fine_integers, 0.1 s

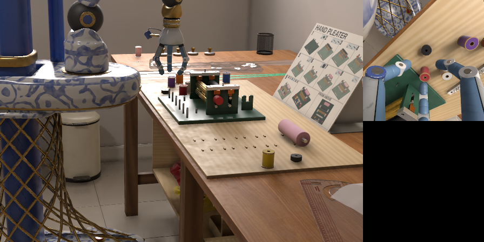R 327 159 899, -1 -1 -100, 83 56 -1, 53, tips 0 -34 146, 30 17 147, -30 17 147. Base. Camera 325 -1908 1338, 2 96 -29, 100 -2 2
32732,15905,89887,-14634,-27721,187,5274,0,-3433,14645,2957,1709,14656,-3002,1727,14672,0,0,0

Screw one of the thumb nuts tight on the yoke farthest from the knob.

31327,17280,86965,-9628,-29932,51,5284,0,-3433,14715,2951,1753,14697,-2972,1709,14664,0,1,0
